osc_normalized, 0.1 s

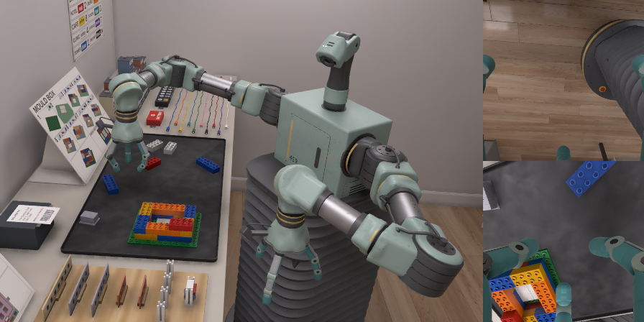R 489 -351 136, 2 1 -100, -99 -16 -2, 60, tips 0 -37 146, 33 19 147, -33 19 147. L 372 257 133, 0 0 -100, 0 -100 0, 142, tips 0 82 147, 71 -41 147, -71 -41 147. Base. Camera 926 828 843, -52 -71 -48, -83 55 8

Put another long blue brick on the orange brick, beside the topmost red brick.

[0.024, -0.142, -0.076, 0.000, 0.003, -0.092, 0.16, 0.000, 0.000, 0.000, 0.000, 0.000, 0.000, 0.000, 0.000, 0.000, 0.000, 0.000, 0.000, 0.000, 0.000, 0.000, -1.00, 0.000, 0.000, 0.000, 0.000, 0.000, 0.000, 0.000, 0.000, 0.000, 0.000, 0.000, 0.000]
